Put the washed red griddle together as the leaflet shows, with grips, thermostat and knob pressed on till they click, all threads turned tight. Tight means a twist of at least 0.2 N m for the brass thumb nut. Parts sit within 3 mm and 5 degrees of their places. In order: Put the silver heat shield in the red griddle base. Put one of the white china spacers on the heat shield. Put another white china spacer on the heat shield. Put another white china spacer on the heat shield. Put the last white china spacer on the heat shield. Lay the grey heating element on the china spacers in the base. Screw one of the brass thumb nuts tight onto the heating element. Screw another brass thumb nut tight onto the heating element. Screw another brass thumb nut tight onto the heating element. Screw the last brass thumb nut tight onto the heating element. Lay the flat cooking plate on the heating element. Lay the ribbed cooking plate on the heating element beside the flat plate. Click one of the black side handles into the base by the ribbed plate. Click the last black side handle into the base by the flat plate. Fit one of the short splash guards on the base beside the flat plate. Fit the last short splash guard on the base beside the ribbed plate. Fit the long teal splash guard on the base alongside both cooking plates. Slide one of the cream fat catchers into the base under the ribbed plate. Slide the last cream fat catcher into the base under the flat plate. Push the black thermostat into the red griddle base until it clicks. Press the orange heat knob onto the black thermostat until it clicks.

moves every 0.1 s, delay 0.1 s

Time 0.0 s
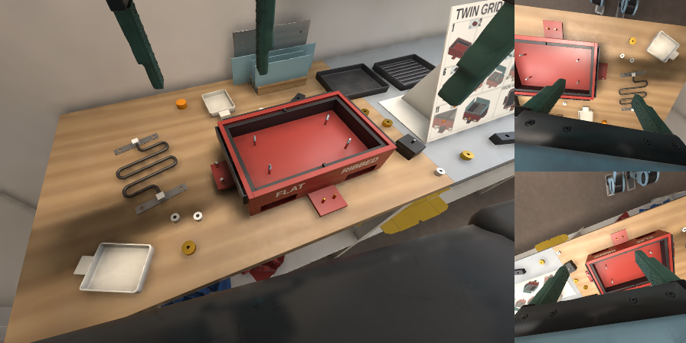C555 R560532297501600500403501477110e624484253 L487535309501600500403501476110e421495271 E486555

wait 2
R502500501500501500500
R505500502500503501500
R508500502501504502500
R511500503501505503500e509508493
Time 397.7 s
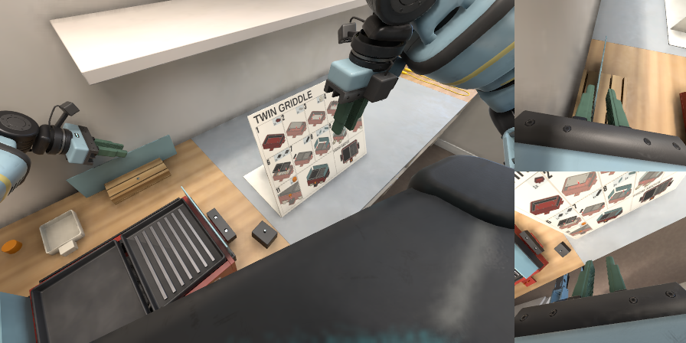C550 R543568334500600500591500541021e610547319 L399610361551571549564507423021e394564261 E475550

L500508500
L499515500499499500500
L500517500
L500513500
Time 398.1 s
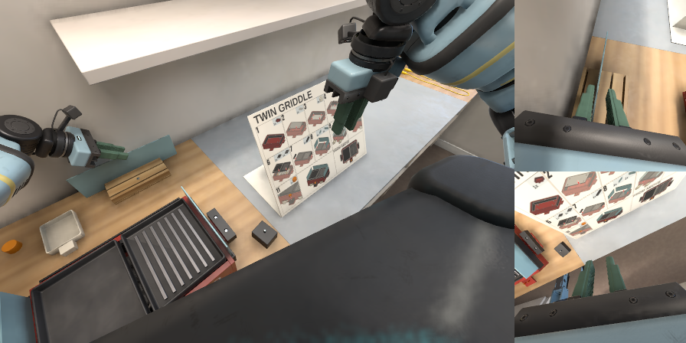C550 R543568334500600500591500541021e610547319 L399614361551571549564507424021e395565261 E475550

L500508499
hold
L500500500
hold
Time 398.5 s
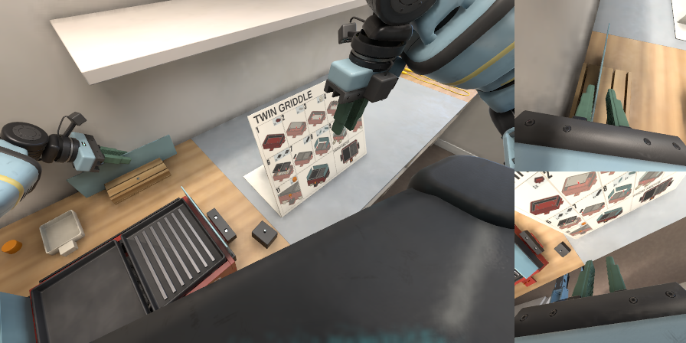C550 R543568334500600500591500541021e610547319 L399617360551571549565507424021e397567262 E475550

L500500500500500500479
hold
hold
hold
hold
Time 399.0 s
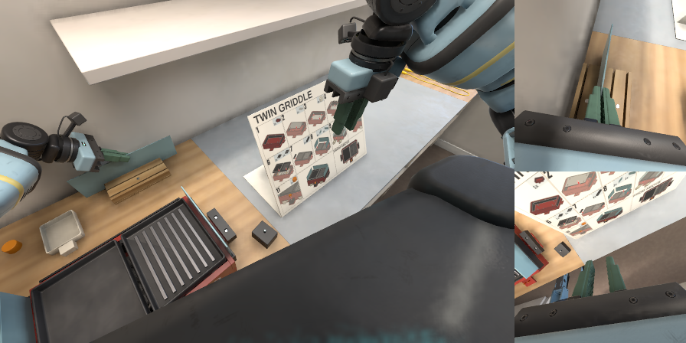C550 R543568334500600500591500541021e610547319 L399617360550571549565507424003e397567261 E475550

hold
E508500
E532500
E562500
E584500
E586500
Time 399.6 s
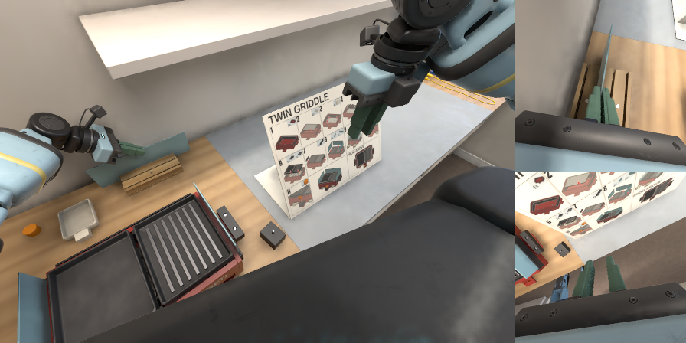C550 R554568328500600500595500531021e619547306 L414617371556571543556507417002e400567273 E481550

E565500
hold
hold
hold
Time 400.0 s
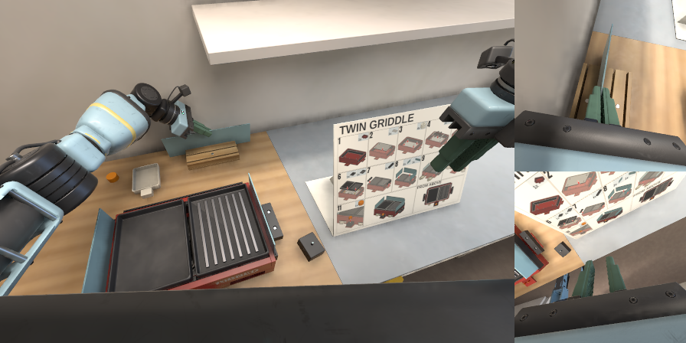C550 R581568307500600500600500500021e637547266 L461617390566571524528507404002e418567301 E499550

hold
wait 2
L500498500
L501486499
L501473497e481489498
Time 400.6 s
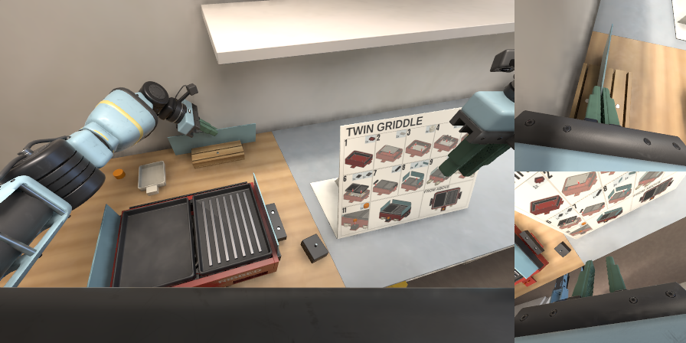C550 R583568306500600500600500499021e637547264 L463617391566571523526507404002e419567303 E500550

L498470488e468490493
L496475478499500499500e460495487
L495479469
L495483462499500499500
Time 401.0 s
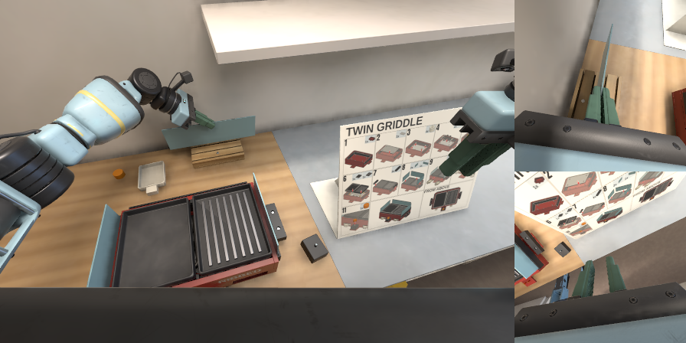C550 R583568306500600500600500499021e637547264 L463605386566571523527506404002e406563299 E500550

L494484457498500499500
L493484451
L493486447498500499500
L493489445498500499500e462492467
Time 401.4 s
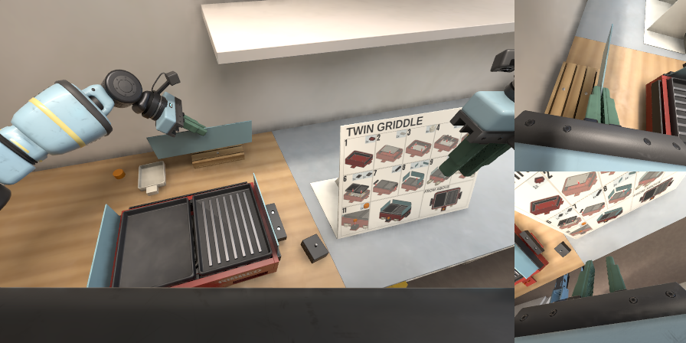C550 R583568306500600500600500499021e637547264 L460598368567571522527504404002e387562288 E500550

L492492445498500499500
L492495447498500499500
L494498452498500499500
L495500463
